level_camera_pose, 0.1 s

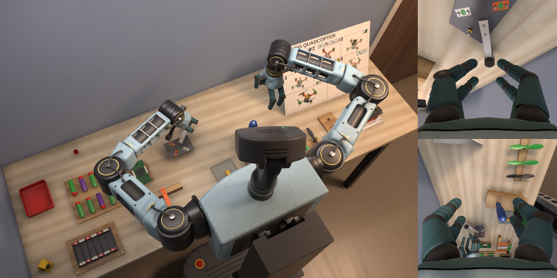R 250 1208 848, 0 100 0, 44 0 -90, 85, tips 19 -51 131, 19 50 131, -19 51 131, -19 -50 131. L -53 1370 820, 18 91 37, -89 -1 46, 32, tips 19 24 131, 19 -24 131, -19 -24 131, -19 24 131. Base. Camera 1477, 3 88 48, 100 -3 0
R563802462500600500544500410085t500500500i500500500m500500500r500500500 L487842455518591537411499546032t500500500i500500500m500500500r500500500 B500500500

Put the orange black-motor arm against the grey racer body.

R562802462500600500544500410085i500501500 L482838442530591528431500573032
